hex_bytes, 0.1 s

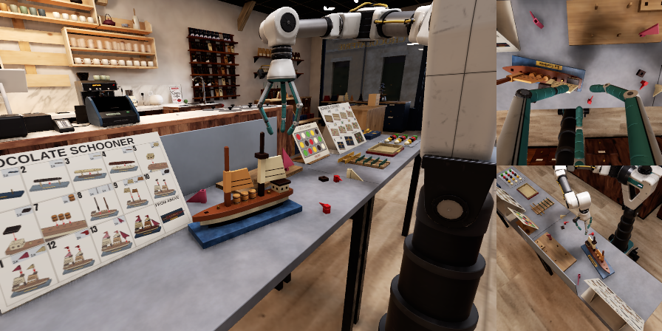R 98 130 772, 0 100 -1, 97 0 25, 50, tips 0 -32 200, 27 16 200, -27 16 199. Base. Camera 386, -1 30 95, 100 3 0

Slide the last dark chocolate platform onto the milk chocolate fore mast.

8A88CB8A780180E8EDB64800800800800800800800800800800800800
